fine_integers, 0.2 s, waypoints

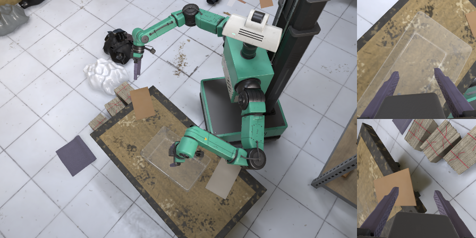R 590 -200 361, 22 54 -81, -18 -80 -57, 70. L 442 351 464, 27 -22 -94, -14 -97 19, 70. Camera 420 751 1618, -2 -45 -89, -99 12 -4
59050,-19952,36097,-25167,3146,-2186,7000,44242,35125,46432,28988,-1664,4297,7000

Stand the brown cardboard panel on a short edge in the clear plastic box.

59825,-18640,34699,-23640,3606,-2761,7000,39795,38052,46130,28946,-1229,3708,7000
